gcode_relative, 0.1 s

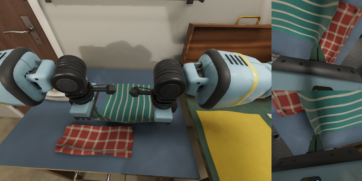R 446 -63 860, 9 -1 -100, 100 0 9, 2. L 450 172 862, 10 0 -100, -100 -1 -10, 2. Base. Head 3 46. Camera 217 4 1242, 70 4 -72, 5 -100 0

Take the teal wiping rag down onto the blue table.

T1 G91 G1 X3.2 Y-0.9 Z0.1 A0.0 B0.5 C0.0 S0.0
T2 G91 G1 X3.2 Y0.1 Z0.1 A-0.1 B1.0 C0.0 S2.3
